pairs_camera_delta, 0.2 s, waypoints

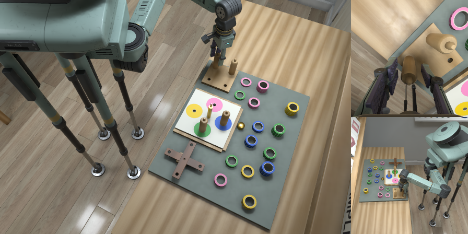R 181 -252 1124, 0 48 88, 31 83 -46, 46. Base. Camera 1819, 0 -48 -88

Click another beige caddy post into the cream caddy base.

position x=+0 y=+4 z=+8 rotation rx=+0.0 ry=+0.1 rz=-0.1 | base forward=+0 left=+0 turn_left=+0.0
